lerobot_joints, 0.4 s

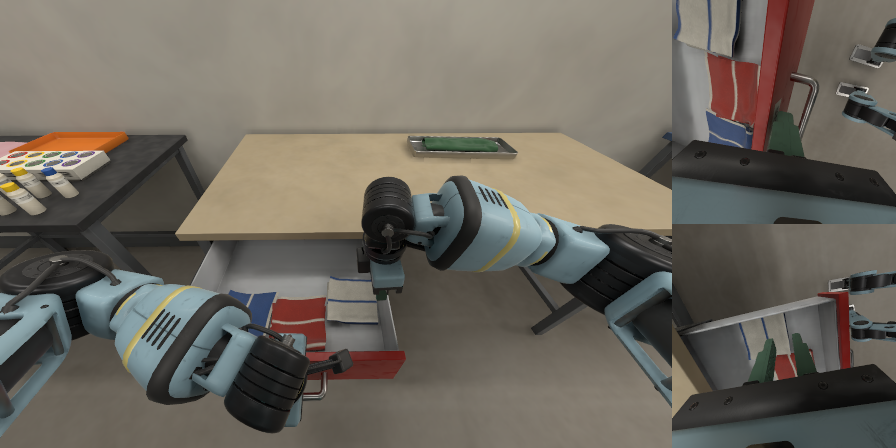R joints 106 26 -79 109 -101 104 171, 452 -90 882, 1 -9 -100, -100 -1 -1, 24. L joints 101 25 -101 136 52 -95 22, 323 74 792, 25 0 -97, -97 1 -25, 0. Torso joints 382. Base. Head 0 43. Camera 206 0 1289, 73 0 -68, 0 -100 0
{"right_j1.pos": 105.7, "right_j2.pos": 25.5, "right_j3.pos": -78.9, "right_j4.pos": 108.8, "right_j5.pos": -100.9, "right_j6.pos": 103.7, "right_j7.pos": 170.5, "right_grip.pos": 22, "left_j1.pos": 100.7, "left_j2.pos": 25.1, "left_j3.pos": -101.1, "left_j4.pos": 136.4, "left_j5.pos": 51.8, "left_j6.pos": -95.2, "left_j7.pos": 22.0, "left_grip.pos": 0, "t1.pos": 381.9, "forward.pos": 0.0, "left.pos": 0.0, "turn_left.pos": 0.0, "pan.pos": 0.0, "tilt.pos": 43.1}

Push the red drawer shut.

{"right_j1.pos": 105.6, "right_j2.pos": 25.4, "right_j3.pos": -78.9, "right_j4.pos": 108.7, "right_j5.pos": -101.0, "right_j6.pos": 103.6, "right_j7.pos": 170.5, "right_grip.pos": 22, "left_j1.pos": 102.7, "left_j2.pos": 26.7, "left_j3.pos": -102.2, "left_j4.pos": 132.7, "left_j5.pos": 48.2, "left_j6.pos": -92.3, "left_j7.pos": 18.7, "left_grip.pos": 0, "t1.pos": 382.3, "forward.pos": 0.0, "left.pos": 0.0, "turn_left.pos": 0.0, "pan.pos": 0.0, "tilt.pos": 43.2}
